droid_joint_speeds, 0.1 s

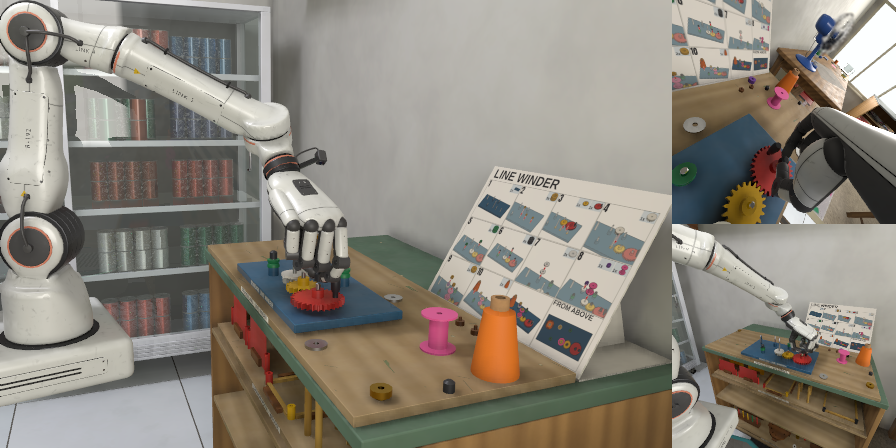R joints 28 -3 120 -57 58 66, 444 -323 82, -1 0 -100, 7 -100 0, 1, tips 25 51 155, 26 83 157, 9 64 89, -14 61 79, -31 59 73. Torso joints 290. Base. Camera -91 -1173 389, 55 81 -20, 83 -56 2

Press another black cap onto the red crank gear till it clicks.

[0.01, 0.02, 0.04, -0.01, -0.06, 0.06, 1.00, 0.000, 0.000, 0.000, 0.000, 0.000, 0.000, 0.000, 0.000, 0.000, 0.000, 0.000, 0.000, 0.000, 0.000, 0.000, 0.000, 0.000, 0.000, 0.00]
